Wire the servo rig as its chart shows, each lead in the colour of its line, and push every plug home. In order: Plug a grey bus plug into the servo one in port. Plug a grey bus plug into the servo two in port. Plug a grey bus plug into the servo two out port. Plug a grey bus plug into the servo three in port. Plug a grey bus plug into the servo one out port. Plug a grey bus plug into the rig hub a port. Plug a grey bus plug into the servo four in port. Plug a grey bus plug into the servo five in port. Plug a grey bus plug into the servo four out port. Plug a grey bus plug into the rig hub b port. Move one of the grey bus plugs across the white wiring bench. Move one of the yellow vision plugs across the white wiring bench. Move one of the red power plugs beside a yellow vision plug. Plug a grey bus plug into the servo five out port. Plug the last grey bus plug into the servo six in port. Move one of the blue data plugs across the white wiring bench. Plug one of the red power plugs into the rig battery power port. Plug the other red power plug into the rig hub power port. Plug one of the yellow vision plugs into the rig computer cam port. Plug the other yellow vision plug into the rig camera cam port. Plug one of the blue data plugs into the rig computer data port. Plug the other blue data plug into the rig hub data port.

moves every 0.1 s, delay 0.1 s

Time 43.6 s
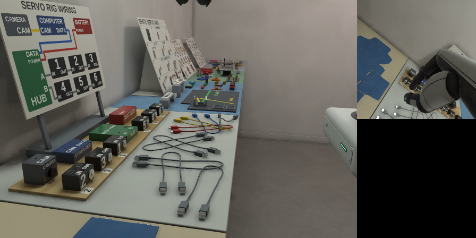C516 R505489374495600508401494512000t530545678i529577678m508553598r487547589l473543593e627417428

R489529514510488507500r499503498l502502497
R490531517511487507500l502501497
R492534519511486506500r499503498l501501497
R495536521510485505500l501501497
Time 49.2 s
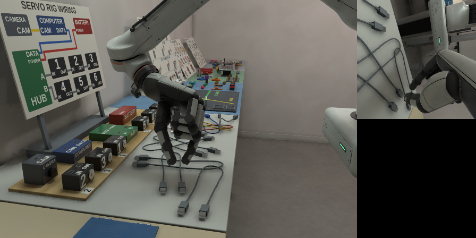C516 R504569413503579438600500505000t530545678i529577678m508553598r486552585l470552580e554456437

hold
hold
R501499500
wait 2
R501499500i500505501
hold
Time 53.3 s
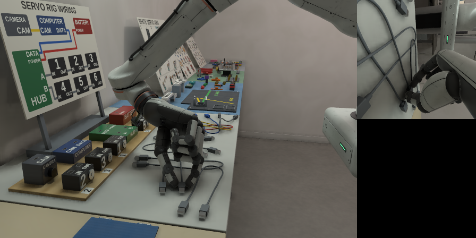C516 R504580408505567426600500506000t530550676i530584678m508553598r486552585l470552580e548468439

Ri500501500
Ri500502500
R501497501
R502485500t501499501i501502501
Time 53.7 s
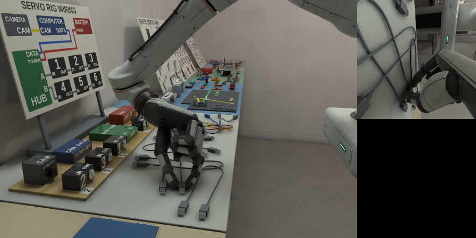C516 R504580408504567426600500506000t530550676i530586677m508553598r486552585l470552580e548468439

R501472500t500505499i500494499
R500467501500501500500t498505499
R498473503500502500500t497505498
R498485503500502500500
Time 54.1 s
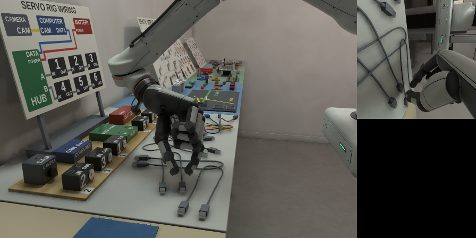C516 R504569408503567426600501505000t529554675i530581677m508553598r486552585l470552580e552460439

hold
hold
R501499500500500500500t500490503i500504502
Rt502490503i500505502
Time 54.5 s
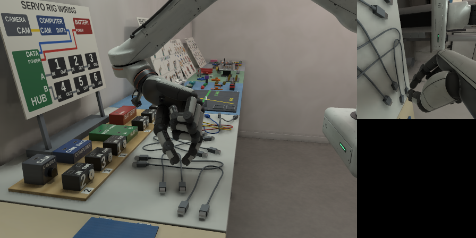C516 R503567409502567426600500504000t528556674i530581677m508553598r486552585l470552580e552460439

hold
hold
hold
hold
hold
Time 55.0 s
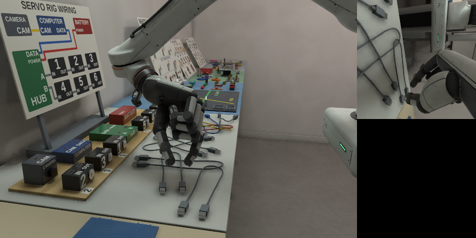C516 R503567409502568426600500503002t530546677i530585679m508553598r486552585l470552580e553460439

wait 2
R502500503503500500500
R502500506506500500500
R503500508508500500500
R503501508509500500500
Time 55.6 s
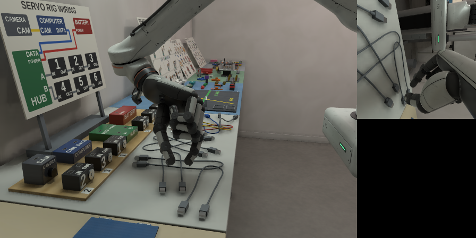C516 R504568410502572430600500503002t530546677i530585679m508553598r486552585l470552580e553459439

R503501507508499500500
R502501505506500501500
hold
R501499501501500500500
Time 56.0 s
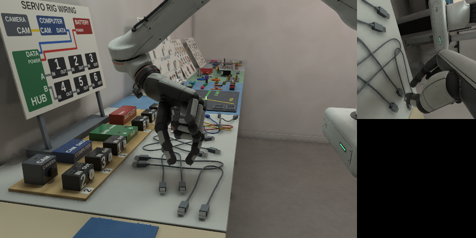C516 R504569413502578438600501504002t530546677i530585679m508553598r486552585l470552580e555456437

hold
hold
R502506497496500500500i500501500
R502514493492500500500
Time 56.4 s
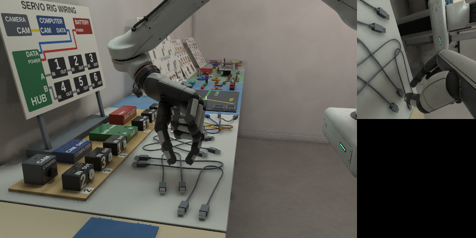C516 R504570413502577437600500504002t530546677i530586679m508553598r486552585l470552580e554457437

R502519491489500500500
R502519491489500500500
R502519494493500500500
R501517498497500500500
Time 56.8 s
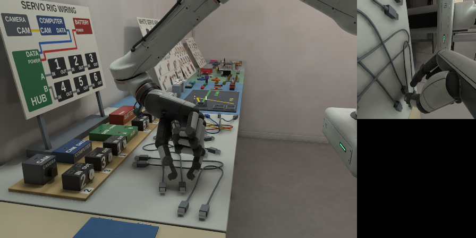C516 R505578408503568426600500504003t530546677i530586679m508553598r486552585l470552580e549465439

R501509500
R502503500
hold
hold
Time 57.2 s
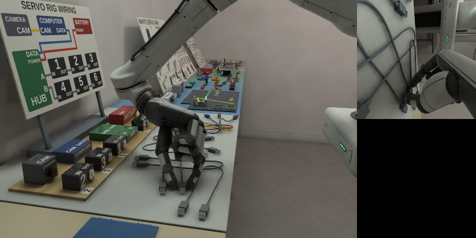C516 R505580408503567426600500504003t529545677i530586678m508553598r486552585l470552580e549467440

R501499500
R501498500t501501499
R501498500500500501500
Ri499500500
Rt500499500
Rt500499501
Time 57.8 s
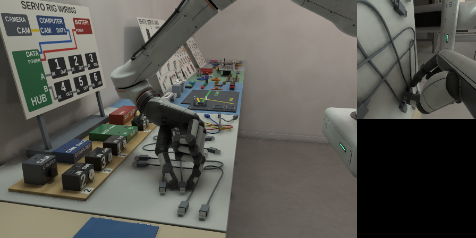C516 R505580408503567426600500504002t530546676i529586678m508553598r486552585l470552580e549466440

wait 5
Rt498507499i501495498
Rt498512497
Rt499512497i501495499
Rt500512496i501495498
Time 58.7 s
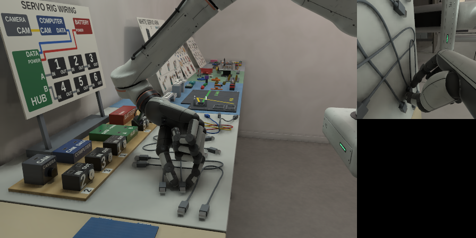C516 R505580408503567426600500504000t528550677i530583677m508553598r486552585l470552580e549466440

Rt502511496
Rt502511496i500494498
Ri499493498
Ri499492498
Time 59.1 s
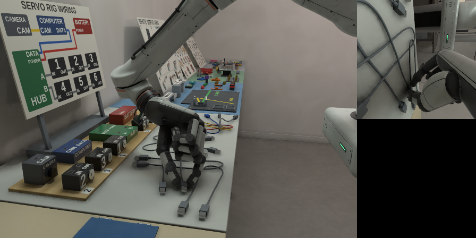C516 R505580408503567426600500504000t527555675i532586678m508553598r486552585l470552580e549466440

Rt503508498
hold
hold
hold
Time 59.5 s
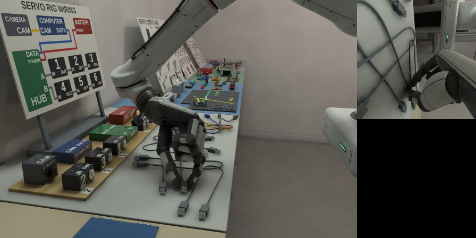C516 R505580408503567426600500504000t527555675i532586678m508553598r486552585l470552580e549466440

R501486500t506508498
R501473500t508508498
R500468501500501500500
R498474503500503500500t500502499
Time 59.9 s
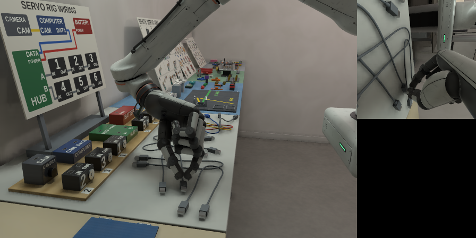C516 R505572408502567426600501504000t533561674i531580676m508553598r486552585l470552580e552461439

R492483507500507500500
R493492507500506500500t498502499
hold
hold
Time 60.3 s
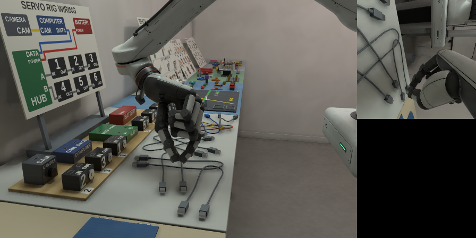C516 R502566410497568427600501496000t532561673i531580676m508553598r486552585l470552580e554459441

R501499500t497497502i499502501
Rt498484504i499506502
hold
hold
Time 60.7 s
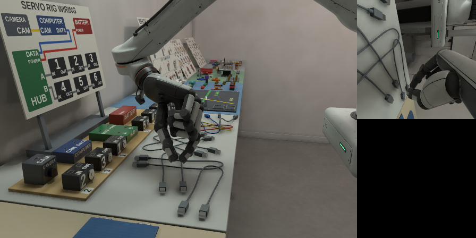C516 R502566410497568426600501496000t529552676i530583678m508553598r486552585l470552580e554459441

hold
Rt500499500i500501500
hold
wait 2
R505502505499498500500
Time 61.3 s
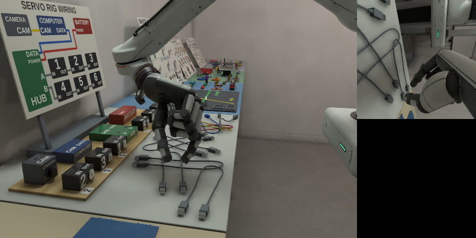C516 R502566410497568426600501496002t529546677i530586678m508553598r486552585l470552580e554459441

R508505510497497500500
R508506511497497500500
R507504509498497500500
hold
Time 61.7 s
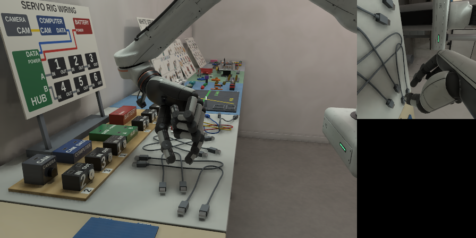C516 R504568414500565424600500500002t529546677i530586678m508553598r486552585l470552580e553461443

R502500501
R501499500500500500500
hold
R501501500499500500500
R501507497496499500500
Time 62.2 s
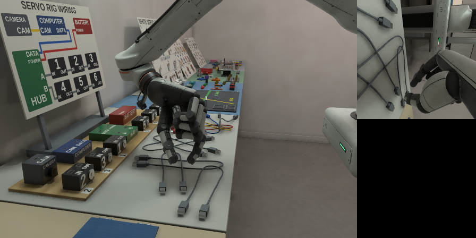C516 R505569415501564423600500501002t529546677i530586678m508553598r486552585l470552580e552461443

R501513494492499500500
R501518493489499500500
R501521493489499500500
R501521495493499500500
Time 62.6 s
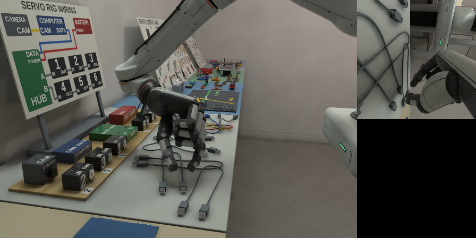C516 R505574412502556417600500503003t529546677i530586678m508553598r486552585l470552580e549468445

R501517497497500500500
R501508499
hold
R501499501
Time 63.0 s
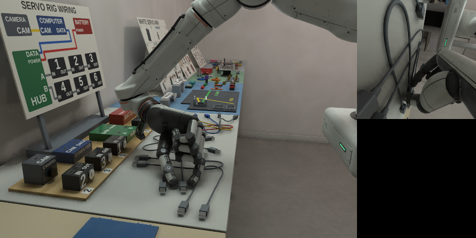C516 R505581410504550413600500504002t529546677i530586678m508553598r486552585l470552580e546476446

hold
hold
R501500500
R501501500
R501499500
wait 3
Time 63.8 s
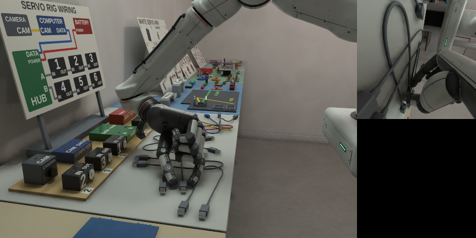C516 R505581410503550414600500503002t529546677i530586678m508553598r486552585l470552580e546475446

Rt501500500
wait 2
R501499499
R501499497
Rt501500500
R501500499t501500499
hold
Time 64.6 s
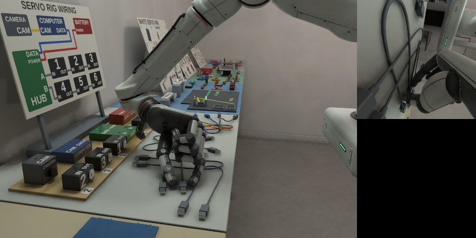C516 R505581409503550414600500503003t529546677i530586678m508553598r486552585l470552580e546475445

Rt501499499
Rt500501500i500498500
Rt500509498i501495499
hold
Rt499507498
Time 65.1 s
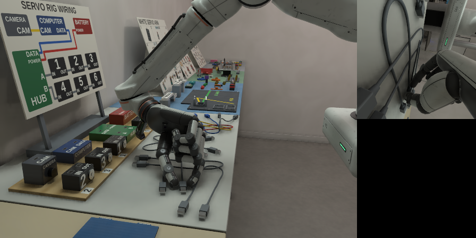C516 R505581409503550414600500503000t529550675i531584678m508553598r486552585l470552580e546475445

hold
Rt500503499
Rt502503500
R501500500500500501500
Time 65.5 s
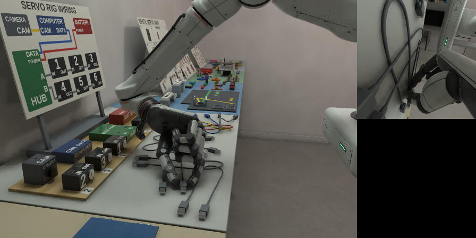C516 R505580409503550413600500503000t529551675i531584678m508553598r486552585l470552580e546475445

hold
Rt500503499
hold
hold
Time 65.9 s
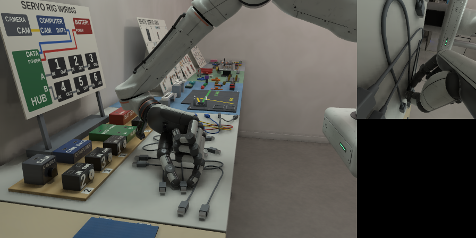C516 R505580409503550413600500503000t530551676i531584678m508553598r486552585l470552580e546475445

R500499500
hold
R501499500
hold
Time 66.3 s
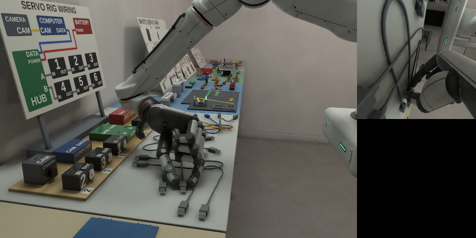C516 R505580409503550413600500503000t530551676i531584678m508553598r486552585l470552580e546475445

hold
Rt500502501i499496499
Rt501510497i499495498
hold
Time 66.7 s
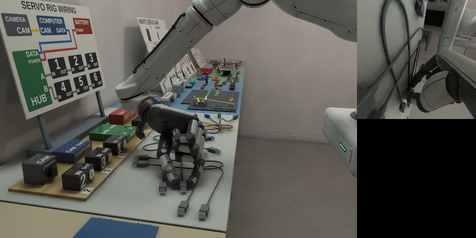C516 R505580409503550413600500503000t530551676i531584678m508553598r486552585l470552580e546475445

hold
Rt501507498i500493498
Rt501506498i500492498
hold
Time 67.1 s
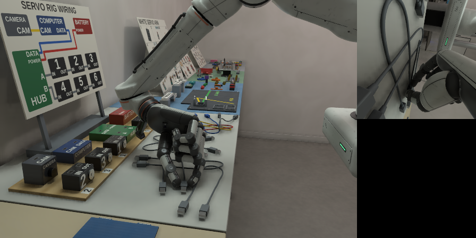C516 R505580409503550413600500503000t530553675i531586678m508553598r486552585l470552580e546475445

hold
hold
R501486500
R501472500
R500467502500501500500
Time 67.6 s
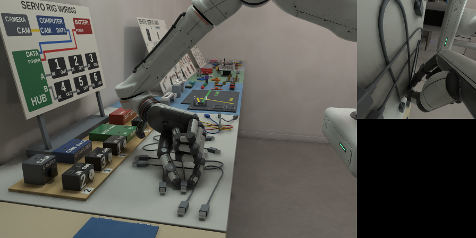C516 R505577409503550413600500503000t531553675i531585678m508553598r486552585l470552580e548471445

R498472503500503500500
R492482507499507500500
R486491511499512500500
R483497515499515500500
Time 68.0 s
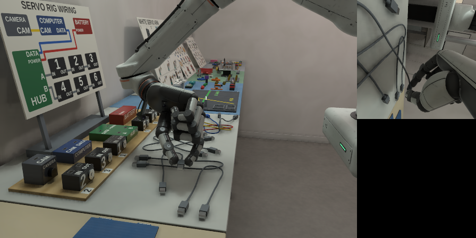C516 R502567411495551414600501495000t531553675i531585678m508553598r486552585l470552580e551465447

R481498515499517501500
R479499516499518501500
R478499516499518500500
R477499517500518500500
